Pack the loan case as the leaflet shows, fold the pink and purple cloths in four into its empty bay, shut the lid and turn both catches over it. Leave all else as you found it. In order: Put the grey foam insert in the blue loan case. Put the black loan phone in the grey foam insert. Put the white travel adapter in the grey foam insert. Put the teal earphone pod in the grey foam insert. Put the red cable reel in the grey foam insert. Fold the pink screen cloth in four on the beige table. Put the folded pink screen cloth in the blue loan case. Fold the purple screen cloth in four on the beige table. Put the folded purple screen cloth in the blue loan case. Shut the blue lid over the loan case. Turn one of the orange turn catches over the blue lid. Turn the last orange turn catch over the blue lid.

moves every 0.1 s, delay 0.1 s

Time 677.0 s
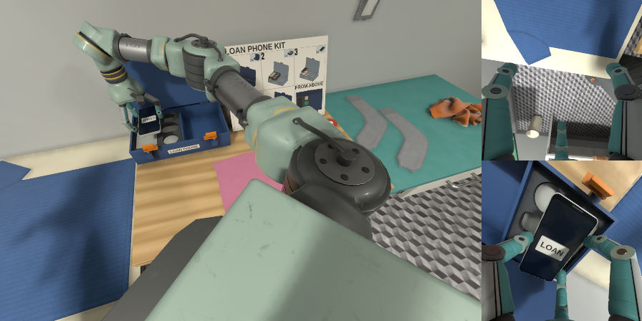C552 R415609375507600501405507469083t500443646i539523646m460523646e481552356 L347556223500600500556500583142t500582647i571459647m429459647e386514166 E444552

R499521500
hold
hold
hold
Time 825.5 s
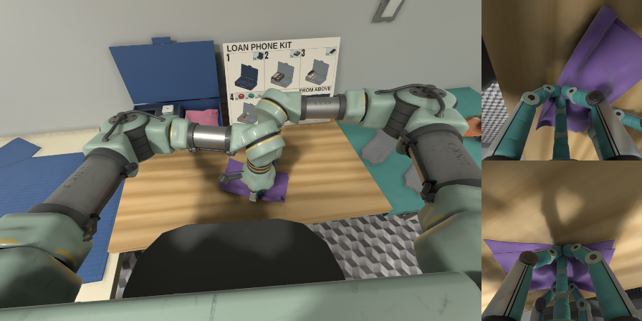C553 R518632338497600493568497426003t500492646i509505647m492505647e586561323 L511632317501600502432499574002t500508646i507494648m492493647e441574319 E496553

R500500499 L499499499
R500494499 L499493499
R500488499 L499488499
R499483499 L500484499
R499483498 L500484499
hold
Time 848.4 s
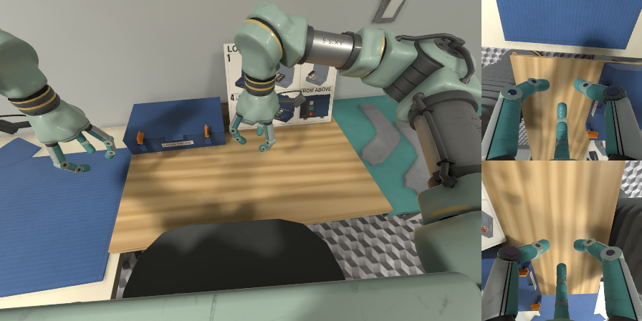C553 R509591334500600500457500410045t500469647i526515647m474515646e578542326 L410591320500600500433500574045t500530647i526484646m473485647e363539268 E496553

hold
hold
hold
hold
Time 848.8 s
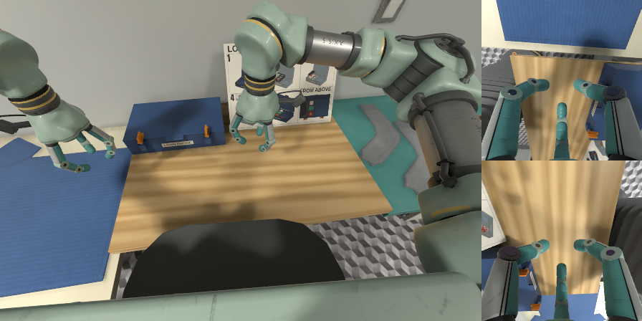C553 R509591334500600500457500410045t500469647i526515647m474515646e578542326 L410591320500600500433500574045t500530647i526484646m473485647e363539268 E496553

done
